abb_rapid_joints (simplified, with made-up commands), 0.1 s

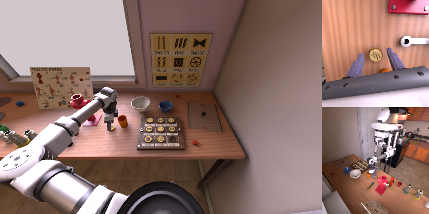R joints -75 90 95 94 103 95 -125, 696 317 46, -9 26 -96, 96 29 -1, 57. Torso joints 673. Base. Head 0 43. Camera 253 0 609, 73 0 -68, 0 -100 0
MoveAbsJ [-75.5,90.2,94.7,94.0,102.7,94.8,-125.0], v10, fine, tool0;
g_MoveTo 56.5;
Set_torso [672.5];
Set_base [0.0,0.0,0.0];
Set_head [0.1,43.0];

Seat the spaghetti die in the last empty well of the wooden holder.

MoveAbsJ [-75.4,90.1,94.8,94.3,102.8,94.9,-125.4], v20, fine, tool0;
Set_head [-0.1,42.9];
